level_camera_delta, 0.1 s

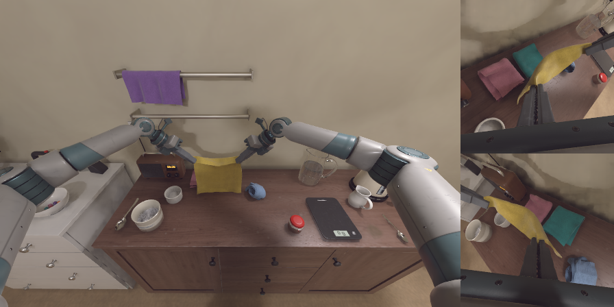R 43 457 590, -58 78 21, 77 44 47, 3. L -181 457 589, 59 78 22, 77 -44 -46, 3. Base. Head 0 35. Camera 803, 0 58 82, 100 0 0

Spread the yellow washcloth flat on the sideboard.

R501526487497500500501 L500525486498500500501 B500500500 E499500
